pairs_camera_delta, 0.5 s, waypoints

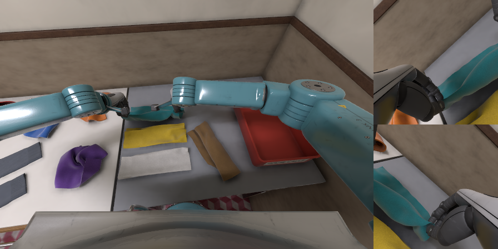R -42 -62 592, -5 55 84, -13 -83 54, 1, tips 16 41 122, 21 56 124, 4 58 124. L -245 -42 579, 4 54 84, 9 84 -54, 0, tips 16 -42 122, 20 -56 124, 4 -58 124. Base. Head 0 57. Camera 554, 0 -54 -84

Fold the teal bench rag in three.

R: position x=-1 y=-6 z=+4 rotation rx=-1.0 ry=+0.9 rz=+1.3 grip=+1 thumb thumb_x=+0 thumb_y=+3 thumb_z=-1 index index_x=+0 index_y=-2 index_z=-1 middle middle_x=+0 middle_y=+1 middle_z=-1 | L: position x=-1 y=-11 z=+5 rotation rx=-0.7 ry=+0.9 rz=+1.0 grip=+1 thumb thumb_x=+1 thumb_y=-2 thumb_z=-1 index index_x=+0 index_y=+3 index_z=-1 middle middle_x=+0 middle_y=+0 middle_z=+0 | base forward=+1 left=-1 turn_left=+0.0
